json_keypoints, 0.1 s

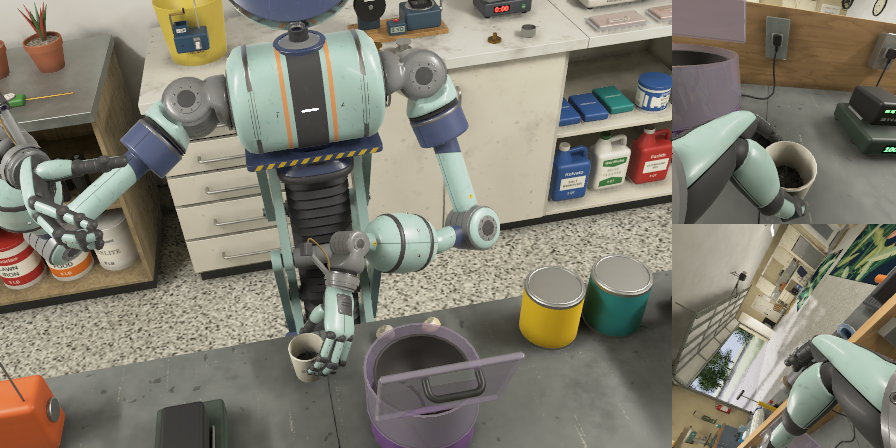R 536 -298 1441, 25 97 -3, 96 -25 -15, 96, tips 15 -12 123, 21 106 124, 4 106 125, -13 107 122. L 441 -79 949, 14 -62 -78, -98 -21 -1, 59, tips 15 -7 125, 21 -81 125, 4 -81 125, -12 -79 122. Camera 1256 -70 1925, -77 7 -64, 15 98 -8
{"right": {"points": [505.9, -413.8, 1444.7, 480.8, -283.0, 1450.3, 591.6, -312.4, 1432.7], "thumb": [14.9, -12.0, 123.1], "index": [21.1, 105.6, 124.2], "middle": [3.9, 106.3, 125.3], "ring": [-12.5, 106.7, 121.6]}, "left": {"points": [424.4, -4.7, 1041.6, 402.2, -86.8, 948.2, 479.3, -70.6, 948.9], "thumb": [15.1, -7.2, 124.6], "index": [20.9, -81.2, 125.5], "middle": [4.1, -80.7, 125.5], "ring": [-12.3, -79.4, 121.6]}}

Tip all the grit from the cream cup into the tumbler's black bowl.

{"right": {"points": [505.8, -413.8, 1444.5, 480.7, -283.0, 1450.3, 591.5, -312.4, 1432.8]}, "left": {"points": [424.3, -4.7, 1041.6, 409.9, -85.2, 948.4, 471.4, -72.3, 948.9], "thumb": [15.1, -19.2, 123.5], "index": [20.9, -76.2, 124.5], "middle": [4.1, -78.7, 124.5], "ring": [-12.3, -77.4, 121.5]}}
